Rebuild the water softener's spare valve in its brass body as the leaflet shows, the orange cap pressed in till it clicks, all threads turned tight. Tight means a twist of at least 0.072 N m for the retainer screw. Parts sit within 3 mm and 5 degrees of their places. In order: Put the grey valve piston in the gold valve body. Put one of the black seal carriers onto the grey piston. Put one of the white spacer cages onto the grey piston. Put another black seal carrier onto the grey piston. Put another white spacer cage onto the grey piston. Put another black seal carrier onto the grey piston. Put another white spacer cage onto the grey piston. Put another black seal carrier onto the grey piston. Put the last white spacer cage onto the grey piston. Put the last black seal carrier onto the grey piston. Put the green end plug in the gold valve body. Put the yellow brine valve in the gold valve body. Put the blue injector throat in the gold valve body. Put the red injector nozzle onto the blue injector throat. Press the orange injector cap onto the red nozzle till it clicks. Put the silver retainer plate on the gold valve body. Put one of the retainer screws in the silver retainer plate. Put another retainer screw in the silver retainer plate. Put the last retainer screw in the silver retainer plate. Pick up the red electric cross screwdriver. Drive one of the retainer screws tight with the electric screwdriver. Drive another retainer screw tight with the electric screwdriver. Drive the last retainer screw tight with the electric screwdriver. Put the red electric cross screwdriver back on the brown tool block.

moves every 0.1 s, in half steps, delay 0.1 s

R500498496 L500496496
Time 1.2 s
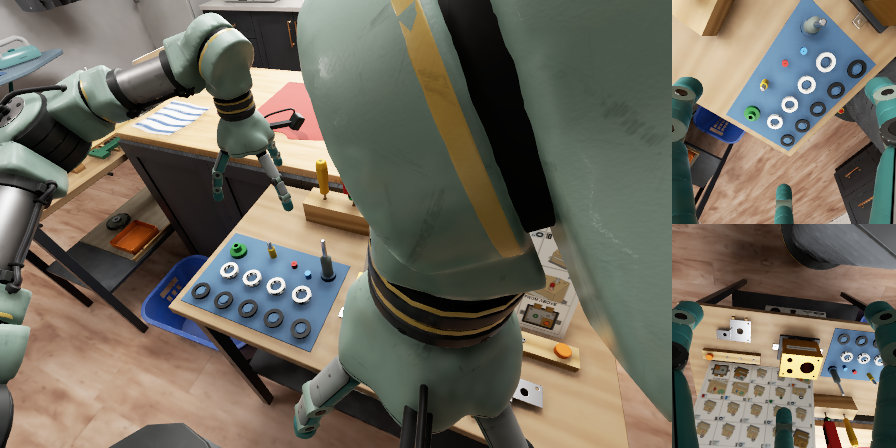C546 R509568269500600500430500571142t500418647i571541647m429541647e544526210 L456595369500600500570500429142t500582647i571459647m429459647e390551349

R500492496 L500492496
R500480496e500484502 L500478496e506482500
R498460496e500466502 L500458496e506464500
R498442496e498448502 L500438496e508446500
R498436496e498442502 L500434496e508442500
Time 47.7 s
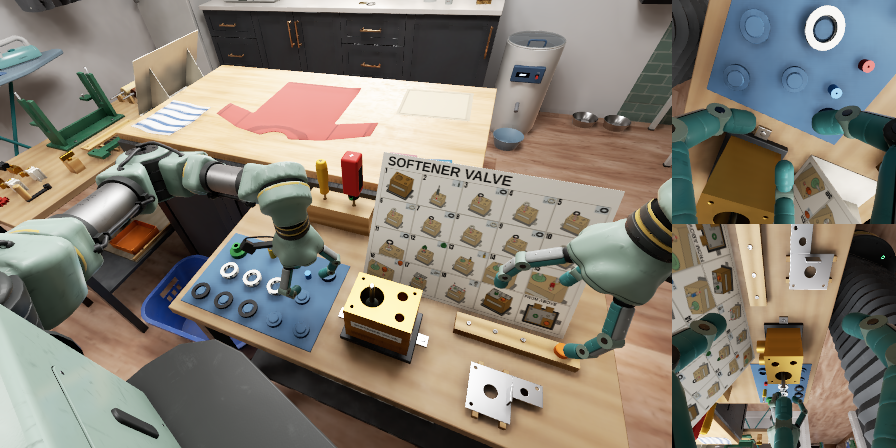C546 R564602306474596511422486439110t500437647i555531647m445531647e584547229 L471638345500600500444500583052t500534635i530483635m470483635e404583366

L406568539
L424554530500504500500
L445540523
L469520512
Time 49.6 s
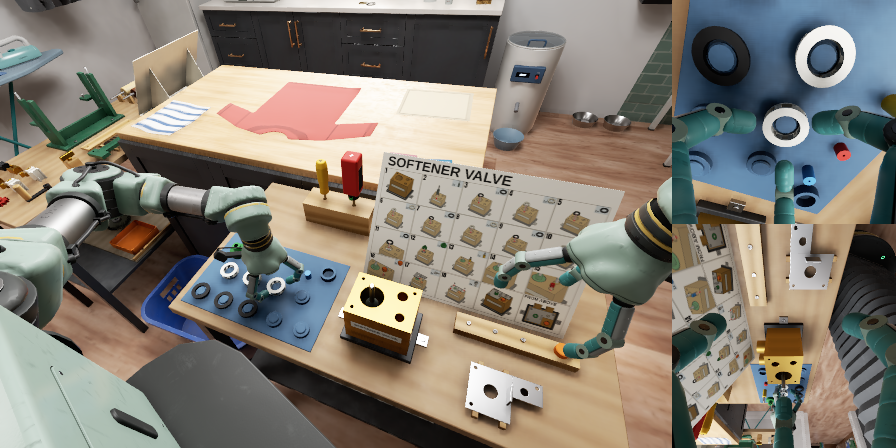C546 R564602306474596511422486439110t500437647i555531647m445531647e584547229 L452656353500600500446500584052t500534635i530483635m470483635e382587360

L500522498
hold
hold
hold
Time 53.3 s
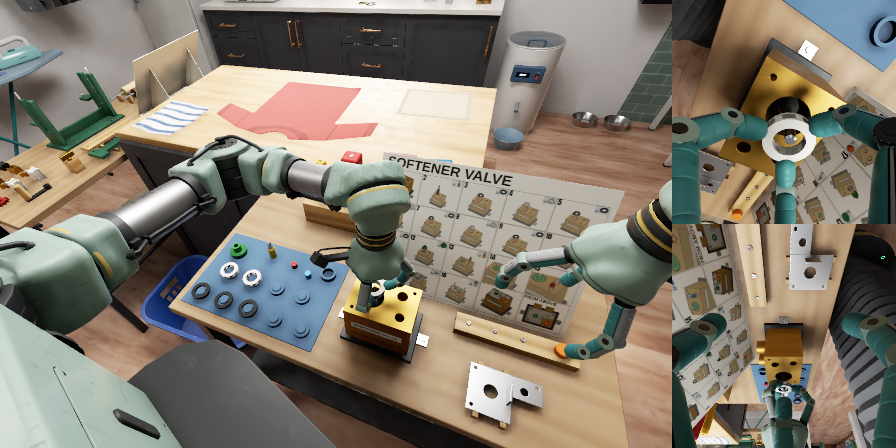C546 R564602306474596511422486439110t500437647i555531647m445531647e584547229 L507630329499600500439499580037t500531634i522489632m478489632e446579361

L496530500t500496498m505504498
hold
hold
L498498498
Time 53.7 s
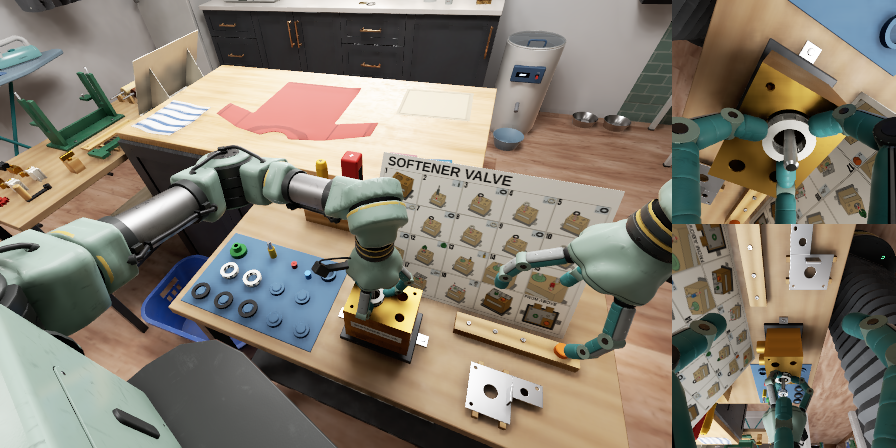C546 R564602306474596511422486439110t500437647i555531647m445531647e584547229 L507635329500600500439499579037t500531634i521489632m477489632e445583360

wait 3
L496498500
hold
Li495503497m507503497
L496498500
hold
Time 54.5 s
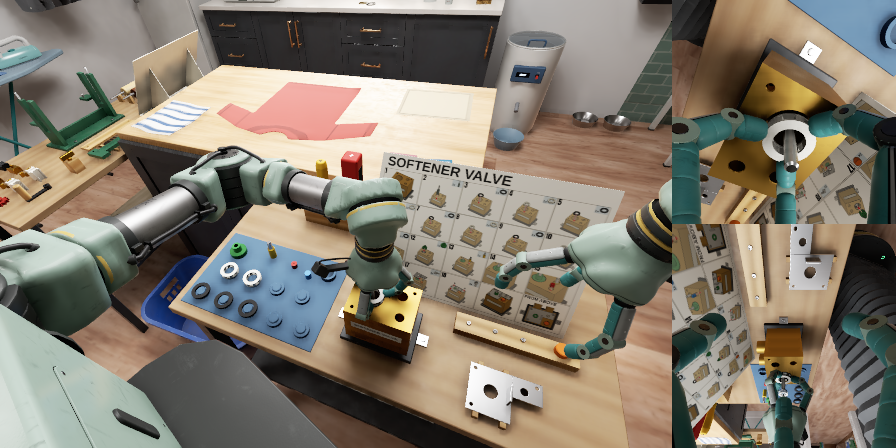C546 R564602306474596511422486439110t500437647i555531647m445531647e584547229 L507635329500600500439500580037t500531634i521489632m477489632e445584360

hold
L496496500t500498499i497502499m503502499
Lt500499500i499500500m500501500
Lt500501501i501499500m499499500
Lt500503504i502498500m498498500
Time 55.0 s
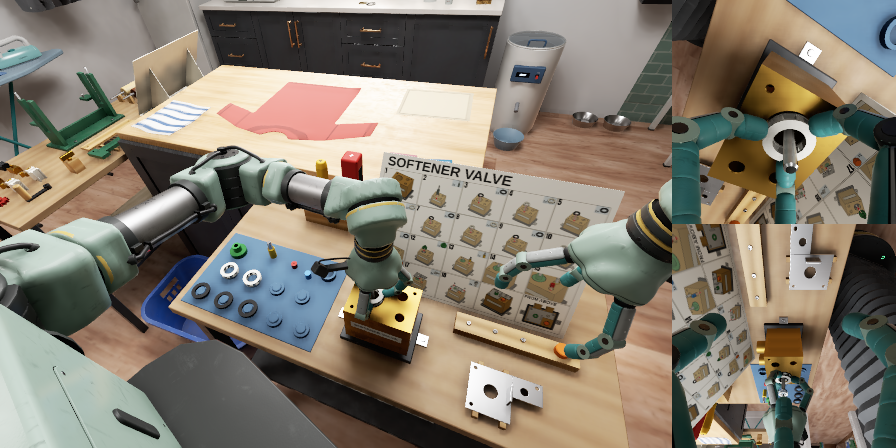C546 R564602306474596511422486439110t500437647i555531647m445531647e584547229 L507635329500600500439499580038t500531634i522489632m477489633e444584361

Lt500505506i503498500m497498500
L498492498t500503504i503498500
L498478498t500506504
L496460500t500505502
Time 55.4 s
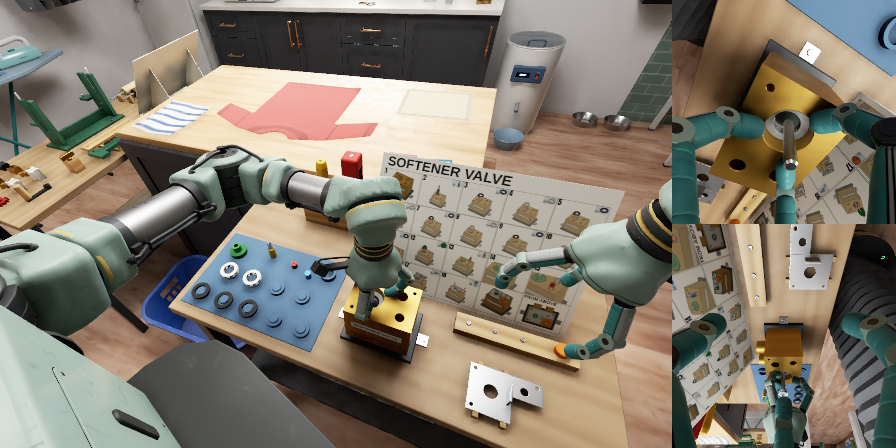C546 R564602306474596511422486439110t500437647i555531647m445531647e584547229 L507634329500600501439499580044t500533637i524487632m474487633e445583361

L492436502t500501499i503498500m497498500
L486424501t500498497i504497502m497497502
L474434503t500496496
L464456502t500498497i502498502
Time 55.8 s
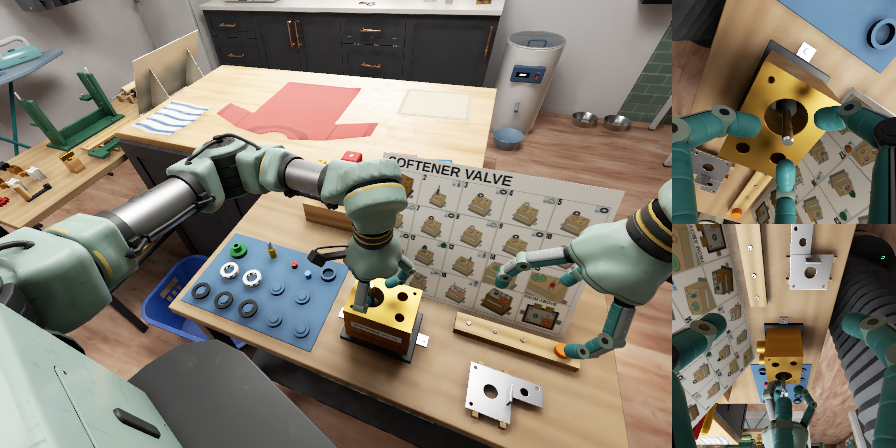C546 R564602306474596511422486439110t500437647i555531647m445531647e584547229 L506626329500600500439499579050t500536638i527485633m472485633e445578362

L454480505
L443496509
L423512512
L403526515
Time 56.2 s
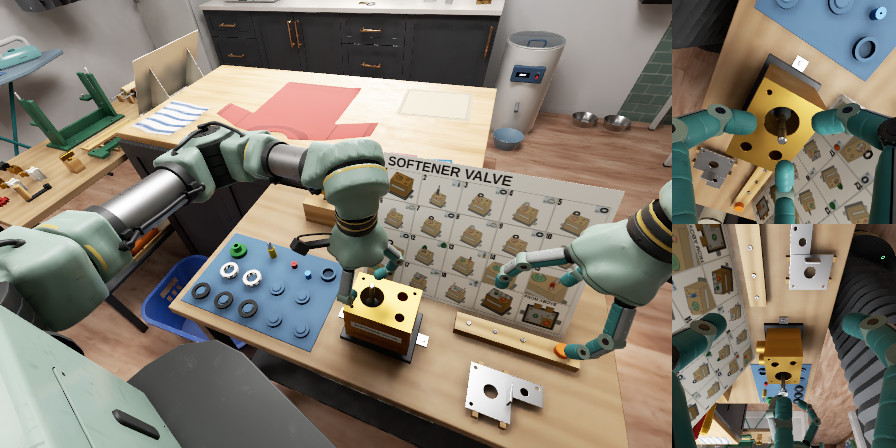C546 R564602306474596511422486439110t500437647i555531647m445531647e584547229 L499621330500600501439499580051t500534635i529483635m471484635e440574364

L389540516
L383550517
L383558515
L383564515
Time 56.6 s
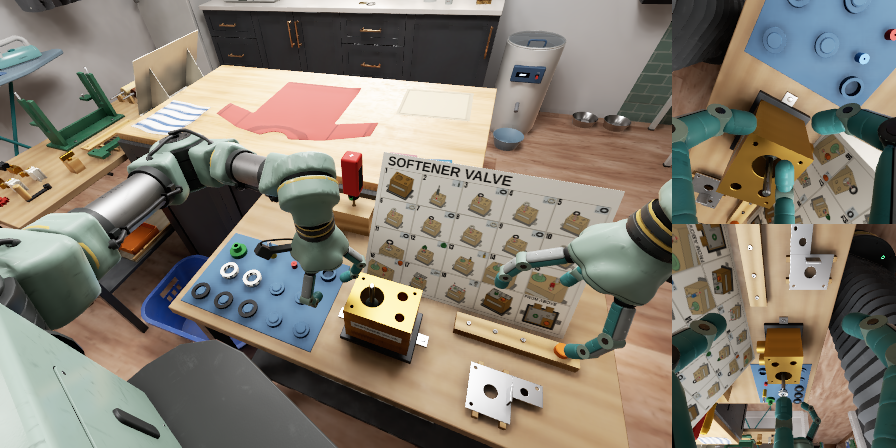C546 R564602306474596511422486439110t500437647i555531647m445531647e584547229 L483627333500600500439500580051t500534635i529483635m471484635e423579367

L385566515
L387566516
L387564516
L387564516
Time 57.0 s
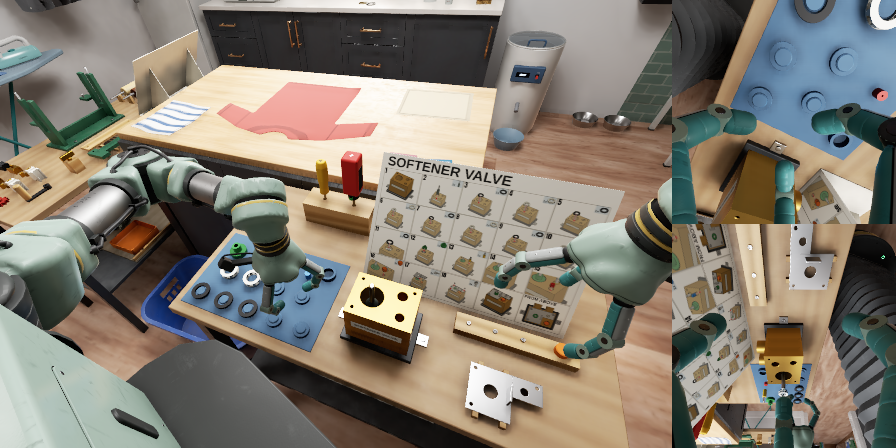C546 R564602306474596511422486439110t500437647i555531647m445531647e584547229 L463638336500600500439500579051t500534635i529483635m471484635e400584365

L389562516
L397558514
L417546511
L440534507
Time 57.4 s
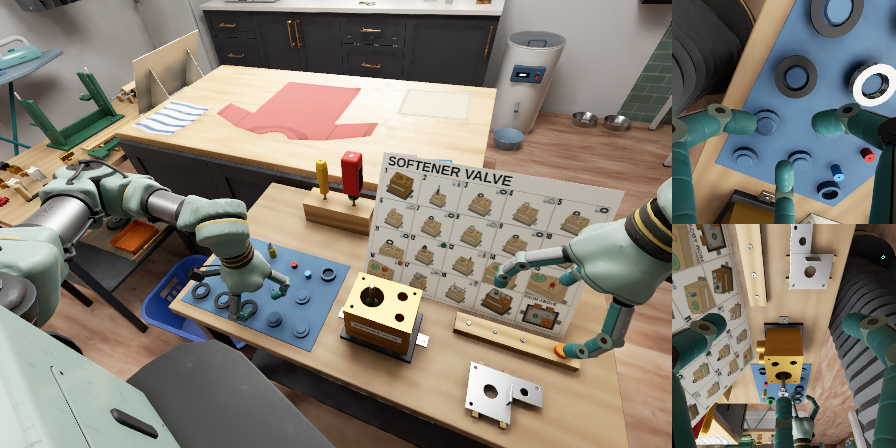C546 R564602306474596511422486439110t500437647i555531647m445531647e584547229 L445649339500600500439500580051t500534635i529483635m471484635e378585359

L466518504
hold
hold
hold
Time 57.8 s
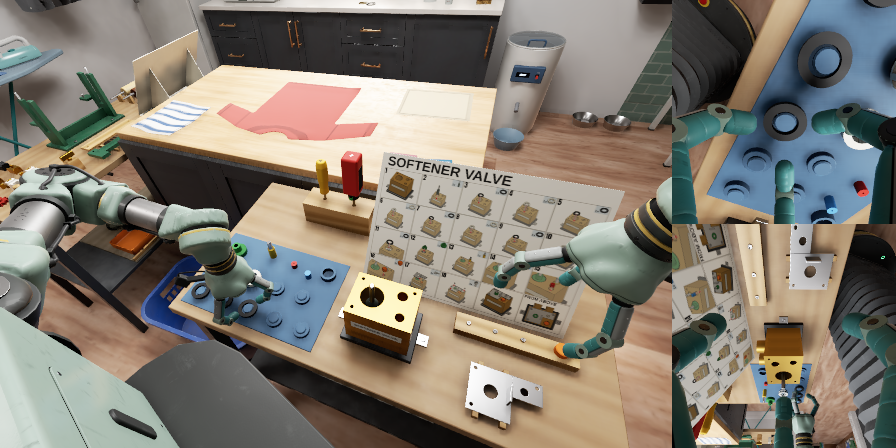C546 R564602306474596511422486439110t500437647i555531647m445531647e584547229 L437654340500600500439500580051t500534635i529483635m471484635e369583355

hold
hold
L500498496
hold
L502498496
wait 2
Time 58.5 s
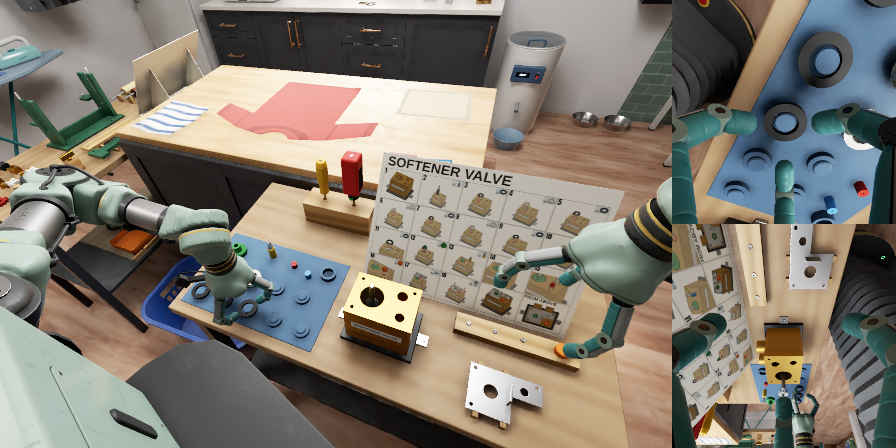C546 R564602306474596511422486439110t500437647i555531647m445531647e584547229 L437654340500600500439500579051t500534635i529483635m471484635e369584355

hold
L498512498
L498526498
L498538498
L500538498
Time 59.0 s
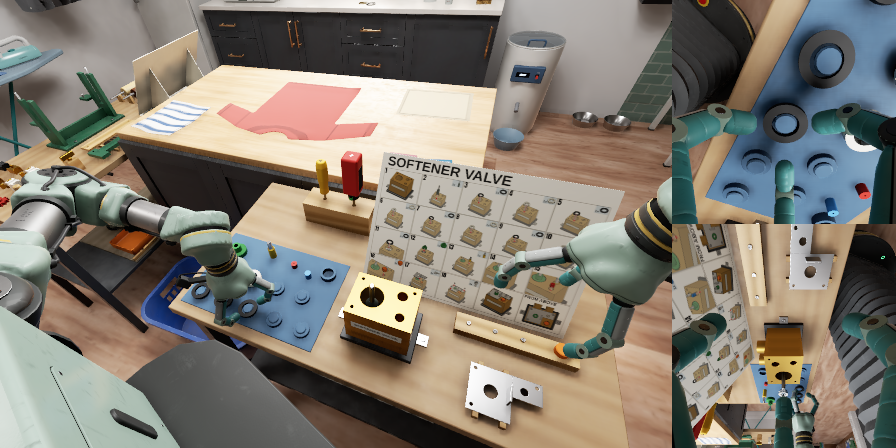C546 R564602306474596511422486439110t500437647i555531647m445531647e584547229 L437656340500600500439500579051t500534635i529483635m471484635e370584355

L500526498
hold
hold
hold
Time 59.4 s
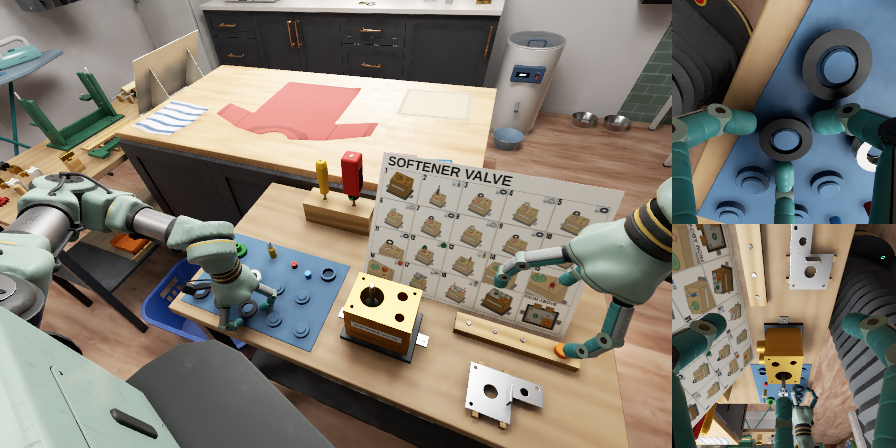C546 R564602306474596511422486439110t500437647i555531647m445531647e584547229 L437661340500600500439500579051t500534635i529483635m471484635e370587355

Lt500495498i496502498m504501498
Lt500488498i490506498m510505498
Li490506498
Li495503499m506503499
Lt500506500i498501498m503502497
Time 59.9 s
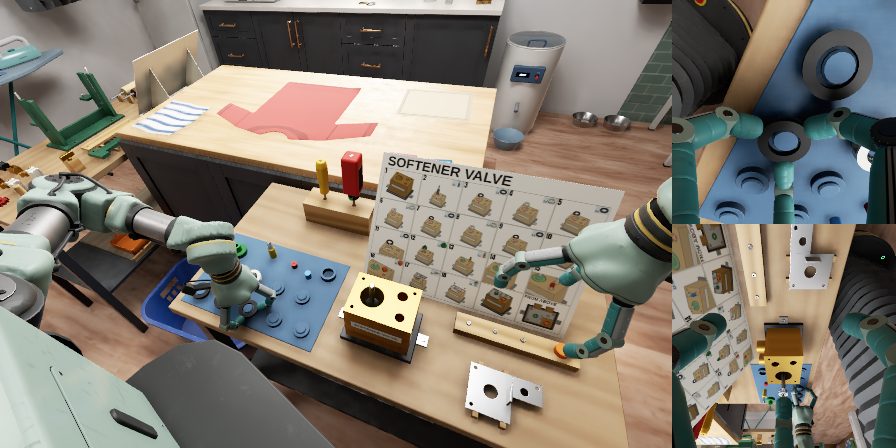C546 R564602306474596511422486439110t500437647i555531647m445531647e584547229 L437661340500600500439500579038t500526634i524487634m476486634e370587355

Lt500504498i495503496m506504495
Lt500500498i492504495m508505495
Lt500496498i494503497m506503497
L500494498t500494497i495503498m504503499
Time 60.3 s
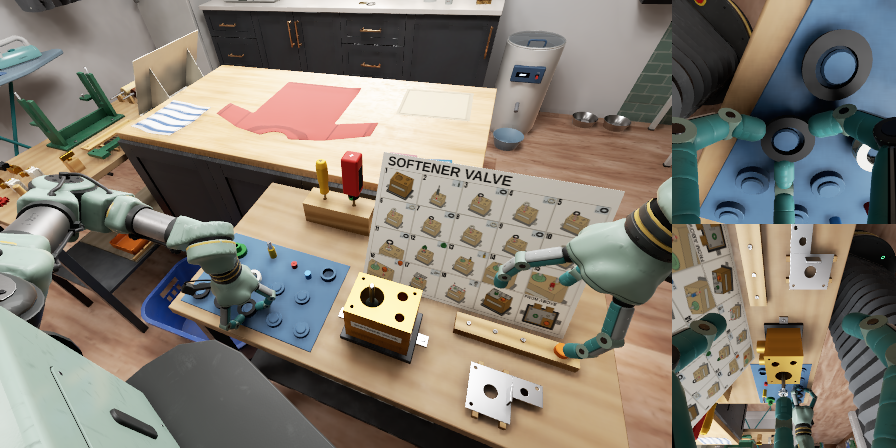C546 R564602306474596511422486439110t500437647i555531647m445531647e584547229 L437661340500600500439500579037t500531634i522488631m479488631e370587355

L502478498
L508456496
L524436493i496504498m504504498
L547426491i496505498
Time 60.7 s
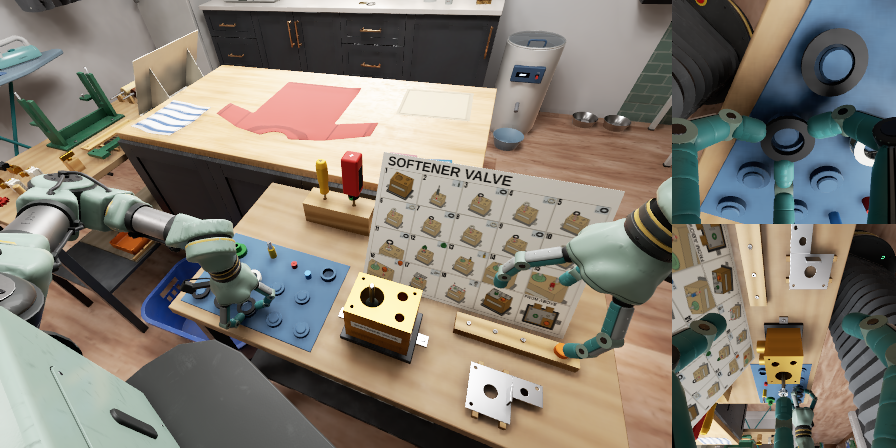C546 R564602306474596511422486439110t500437647i555531647m445531647e584547229 L437659340500600500439500579036t500529633i521487632m479488632e370586355

L575426486
L597428483
L609430480
L615430479
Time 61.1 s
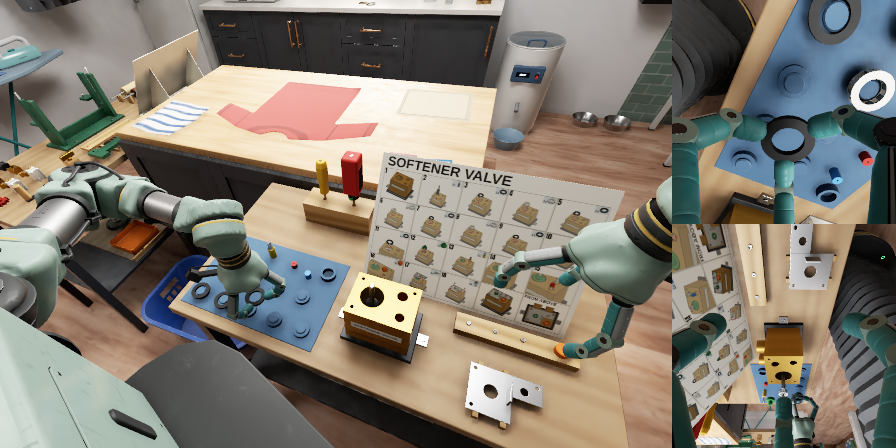C546 R564602306474596511422486439110t500437647i555531647m445531647e584547229 L448647338500600500439500579036t500530633i522488632m479488632e381586360

L613430478
L613430478t500495497i497505498m503505498
L613430478
L613432478
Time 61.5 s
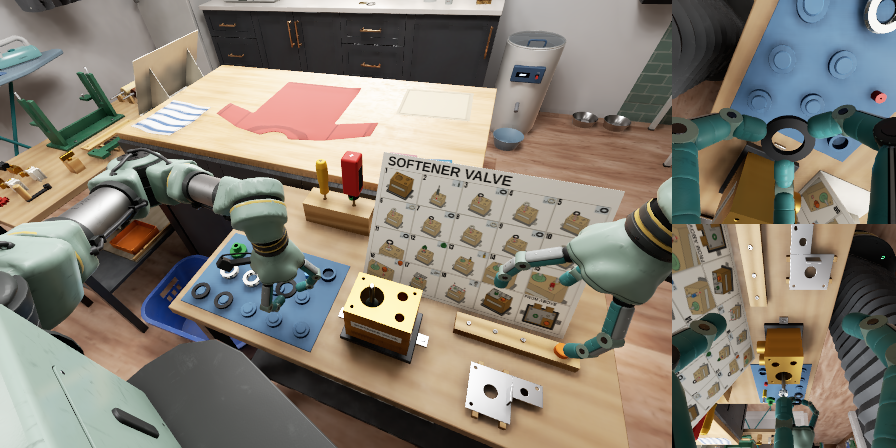C546 R564602306474596510422486439110t500437647i555531647m445531647e584547229 L467635335500600500439499580036t500530633i522488632m479488632e405584366

L615436479
L615442479
L609450480
L597460481500500498500
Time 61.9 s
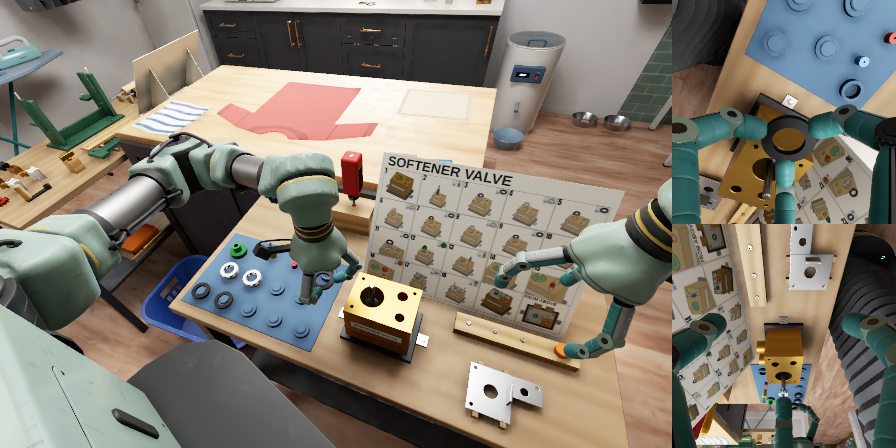C546 R564602306474596511422486439110t500437647i555531647m445531647e584547229 L487625332499600500439499579037t500530632i522489632m479489632e428579366

L575472486
L555484489
L541498492
L534514494
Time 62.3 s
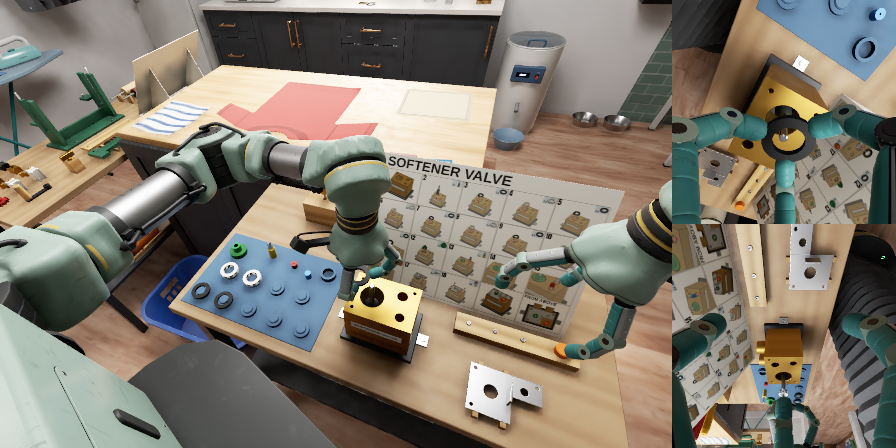C546 R564602306474596511422486439110t500437647i555531647m445531647e584547229 L502619330500600500439500579037t500530632i522489632m479489632e442574363

L524532495
L512548497
L502556498
L498558500
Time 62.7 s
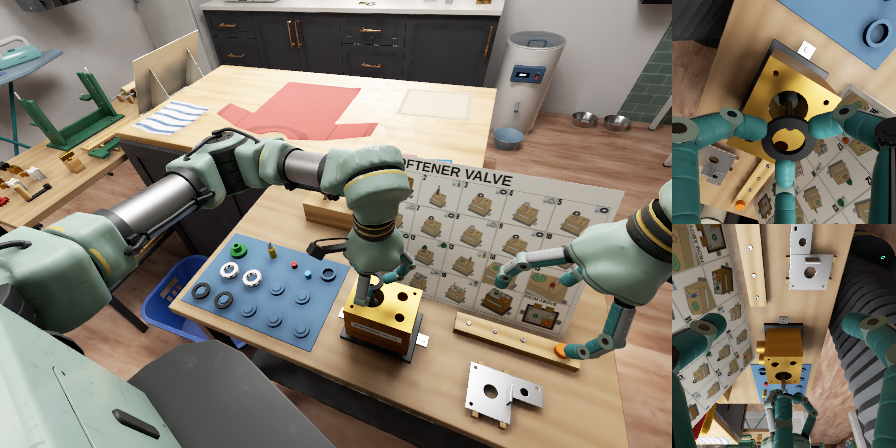C546 R564602306474596511422486439110t500437647i555531647m445531647e584547229 L507624329500600500439500579037t500530632i522489632m479489632e446577361

L496554500
L496546500
L498530500
L498514500
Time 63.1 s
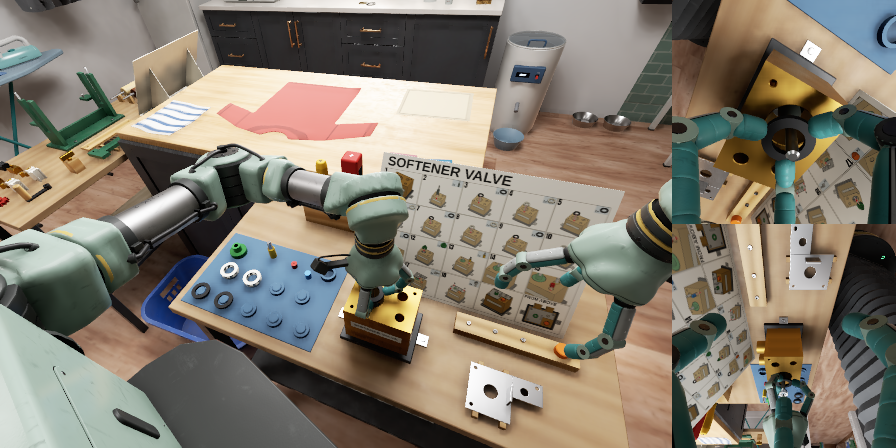C546 R564602306474596511422486439110t500437647i555531647m445531647e584547229 L507633329500600500439500580037t500530632i522489632m479489632e445584360

hold
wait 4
L496496500
hold
Li497505498m502505498
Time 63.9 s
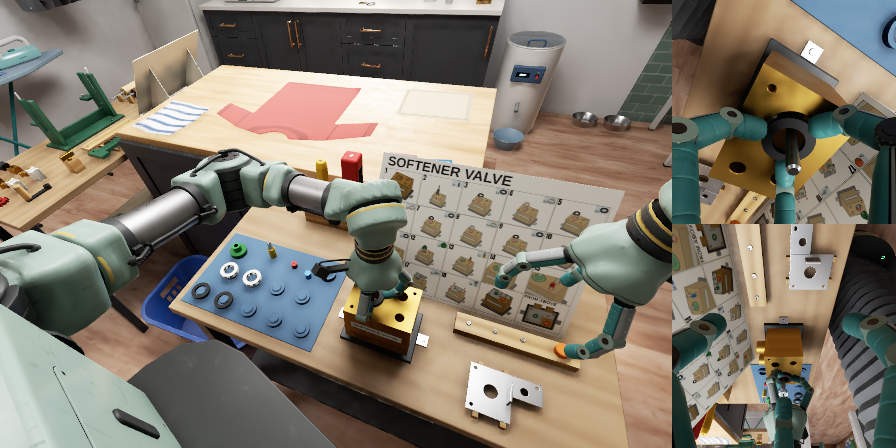C546 R564602306474596511422486439110t500437647i555531647m445531647e584547229 L507636329500600500439500579037t500530632i522489632m479489632e445585360

L496498500
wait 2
Lt500497499i498502499m501502499
L498496500t500499500i500500501m501500500
Lt500501501i501499500m499499500
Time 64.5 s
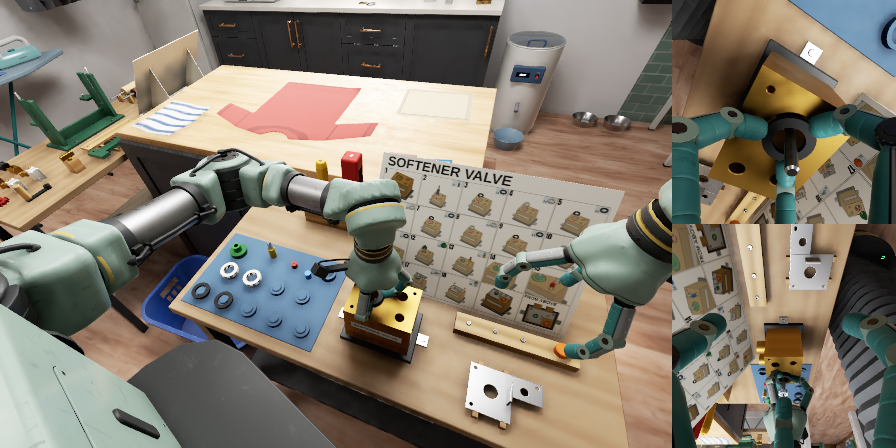C546 R564602306474596511422486439110t500437647i555531647m445531647e584547229 L507636329500600500439500579037t500531632i522489632m478489632e444585360

Lt500502503i503499500m497499500
Lt500503505i504498500m496498500
L496494498t500504505i503499500
L496478498m498499500
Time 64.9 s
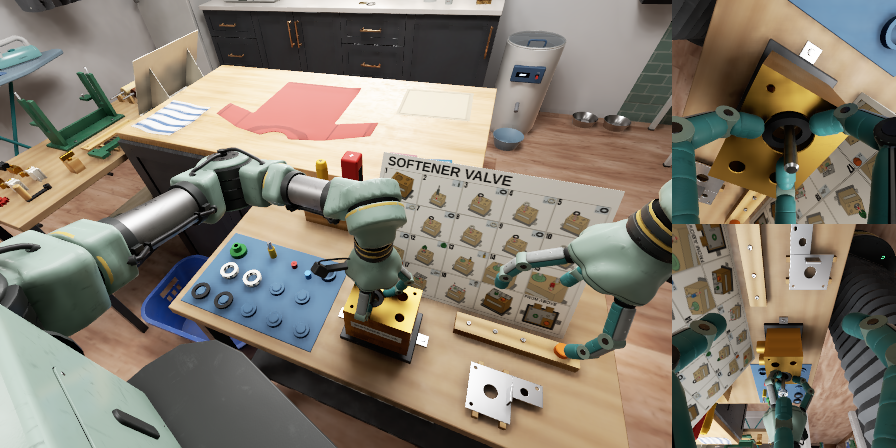C546 R564602306474596511422486439110t500437647i555531647m445531647e584547229 L507635329500600500439500579042t500532635i525487632m475487632e444585360

L496456500t500507504
L494432504t500503501i501499500
L486420505t500499497i503497502m496497502
L476434507500502500500t500496495
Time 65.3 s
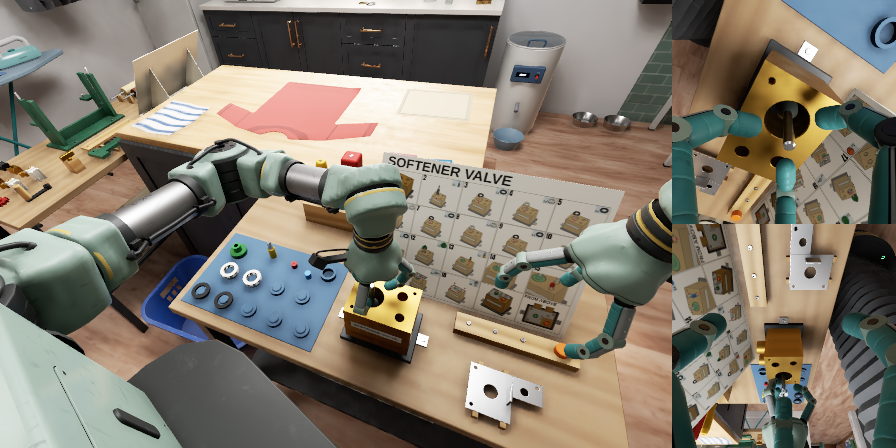C546 R564602306474596511422486439110t500437647i555531647m445531647e584547229 L506628329500600500439500579048t500537639i526487632m474487632e445581361

L465456510t500497497m497497502
L453482517500504500500i501498501m499498501
L441498525500506500500
L418516535
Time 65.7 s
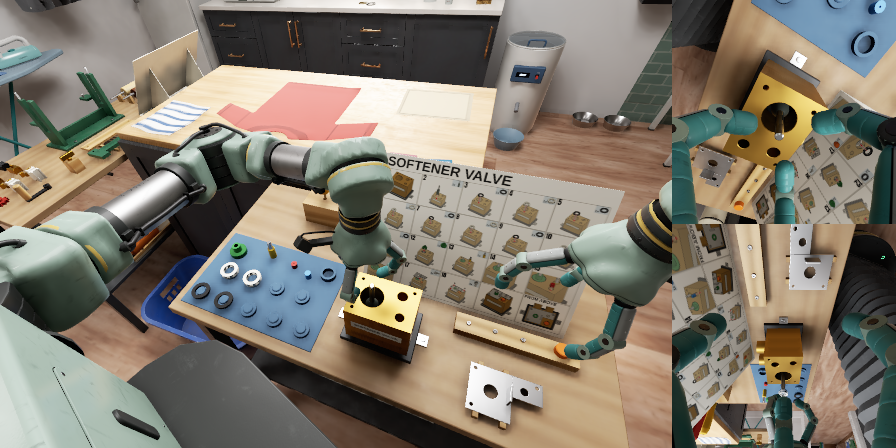C546 R564602306474596511422486439110t500437647i555531647m445531647e584547229 L501621331500600501440500580051t500533635i529484634m471484635e441575364

L399530542500508500500
L387544548500508500500
L383552549500508500500
L383558549500508500500
